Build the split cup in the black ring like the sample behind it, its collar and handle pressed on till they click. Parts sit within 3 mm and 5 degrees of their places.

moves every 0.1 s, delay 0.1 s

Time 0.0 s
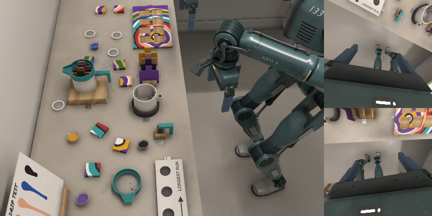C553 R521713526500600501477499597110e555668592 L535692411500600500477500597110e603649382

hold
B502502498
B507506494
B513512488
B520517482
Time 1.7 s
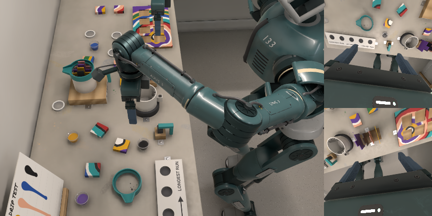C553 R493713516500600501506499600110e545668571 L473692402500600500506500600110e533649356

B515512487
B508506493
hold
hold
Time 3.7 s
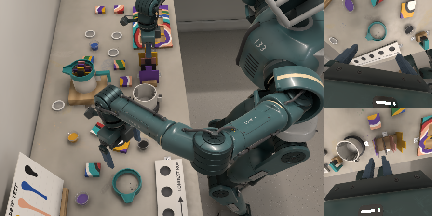C553 R484732494500600500496500600022e529675555 L466728383510598485565505576110e520664348

R499527498 L499516491498508498500
R499527500 L500508495
R500527501
R500524500
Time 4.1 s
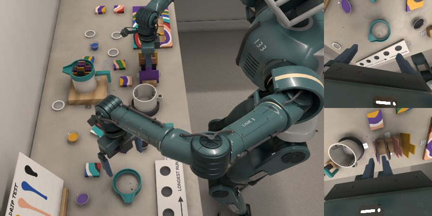C553 R483744494500600500496500600022e528680554 L465734380511598481572505569110e519667347

R500519500
R500510500
hold
hold
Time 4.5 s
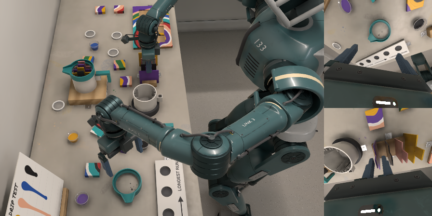C553 R483750494500600500496500600022e528684554 L465734380511598481572505569110e519667347

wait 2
R500499499
R500498498
R499498498
hold
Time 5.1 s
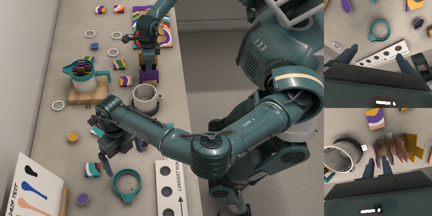C553 R483750493500600500496500600022e528684554 L465734380511598481572505569110e519667347

hold
R500500500500500500478
hold
hold
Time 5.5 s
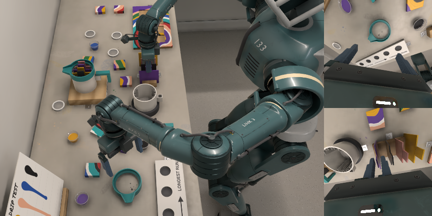C553 R483750493500600500496500600013e528684553 L465734380511598481572505569110e519667347

hold
R501498499
R501490499
R500479499
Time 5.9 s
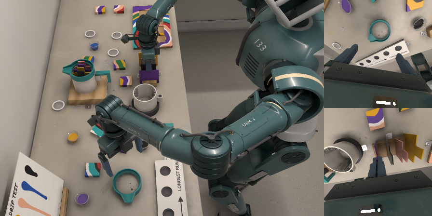C553 R483749493500600500496500600002e528684553 L465734380511598481572505569110e519667347

R500466499e502481502
R500458497 Le500498501
R499457491
R497461480
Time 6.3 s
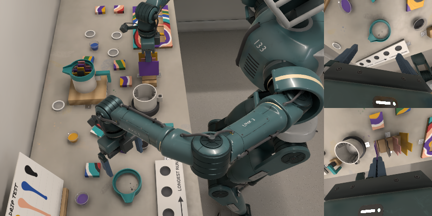C553 R483734492500600500496500600002e528677554 L465734380511598481572505569110e519667347

R495476466
R494490456
R495498455500499500500
R495500459
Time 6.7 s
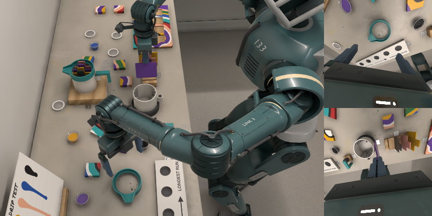C553 R481725477500600500495500600002e522672543 L465734380511598481572505569110e519667348

R496500469
R497500479
R499500490
hold
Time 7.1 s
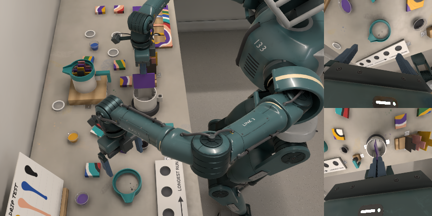C553 R479725465500600500495500600002e517672531 L465734380511598481572505569110e519667348

R500500500
hold
R500501500
R501506502
R501512503
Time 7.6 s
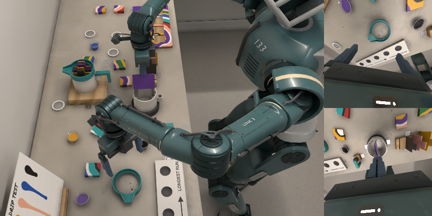C553 R479725465500600500495500600002e517672530 L465734380511598481572505569110e519667348

R500515502500501500500
R500516501
R500519500
R500524500
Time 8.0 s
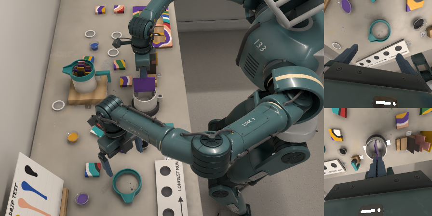C553 R480731466500600500496500600002e517675531 L465734380511598481572505569110e519667348

R500531501
R500535500
R500530500
R500521500
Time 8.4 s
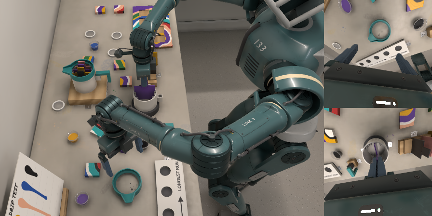C553 R480744466500600500496500600002e517681531 L465734380511598481572505569110e519667348

R500510500
hold
hold
R500501500500500500510
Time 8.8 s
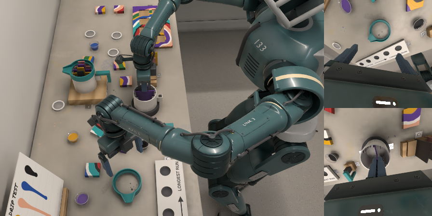C553 R480749466500600500496500600002e517684531 L465734380511598481572505569110e519667348

R500501500500500500507
hold
hold
R500498500
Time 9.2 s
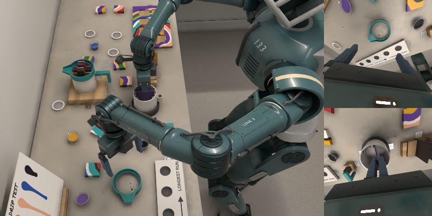C553 R480749466500600500496500600007e517684531 L465734380511598481572505569110e519667348

R500488500
R500477502
R501470511
R502470524
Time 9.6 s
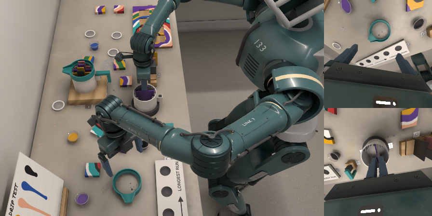C553 R480745466500600500496500600007e517682532 L465734380511598481572505569110e519667348

R503481538
R503493548500500500513e517494539
R504500552e521496541
R504501552
